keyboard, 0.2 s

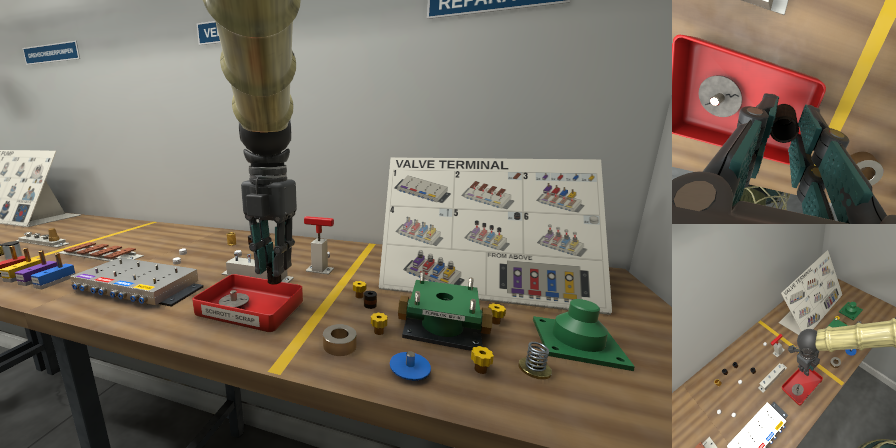R -116 224 569, 0 100 -1, 94 0 -33, 23. Base. Camera 321, 0 26 96, 100 1 0

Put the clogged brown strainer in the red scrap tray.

> a18 f3 w4 x6
